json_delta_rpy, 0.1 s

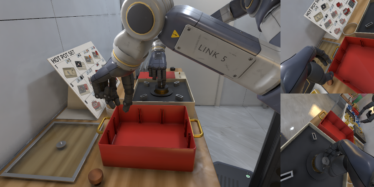R 404 70 109, 0 0 -100, -34 94 0, 19, tips 15 30 124, 24 65 126, 6 64 125, -10 40 65, -21 39 59. L 383 431 192, 0 0 -100, -97 26 0, 24, tips 15 -27 124, 24 -66 125, 7 -66 125, -10 -40 66, -21 -39 60. Base. Camera 161 735 399, 42 -80 -43, -89 -45 -5

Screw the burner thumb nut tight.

{"right": {"position": {"x": 0.7, "y": -0.2, "z": -0.3}, "rotation": {"roll": -0.1, "pitch": 0.1, "yaw": -1.6}, "grip": 0.03, "ring": {"ring_x": 0.0, "ring_y": 0.0, "ring_z": -1.5}, "little": {"little_x": 0.4, "little_y": 0.0, "little_z": -1.1}}}
